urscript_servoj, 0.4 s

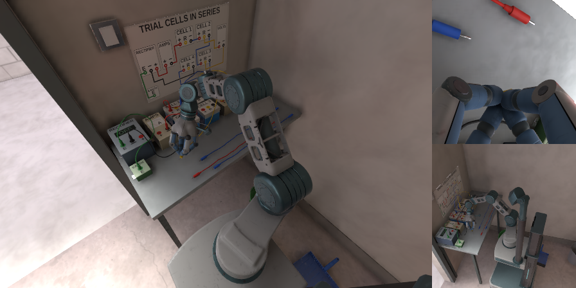R joints 75 -72 39 86 -45 59 -39, 490 -33 61, -17 37 -91, 29 90 32, 4, tips 0 -14 156, 8 0 154, 0 9 154, -12 0 156. Torso joints 528. Base. Head -34 50. Camera 4 120 696, 53 -36 -77, -56 -83 0
servoj([1.3074, -1.2519, 0.6792, 1.5012, -0.7881, 1.0309, -0.6891])
rq_move(249)
set_thumb([0.000, -0.014, 0.156])
set_index([0.008, 0.000, 0.154])
set_middle([0.000, 0.009, 0.154])
set_ring([-0.012, 0.000, 0.156])
set_torso([0.528])
set_base([0.000, 0.000, 0.0000])
set_head([-0.5921, 0.8726])

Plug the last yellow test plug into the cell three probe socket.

servoj([1.5957, -1.4653, 0.4945, 1.5459, -0.5692, 0.9799, -1.1390])
rq_move(255)
set_thumb([0.000, 0.016, 0.134])
set_index([-0.029, 0.000, 0.120])
set_middle([0.000, -0.029, 0.120])
set_ring([0.030, 0.000, 0.118])
set_base([0.000, 0.000, -0.0004])
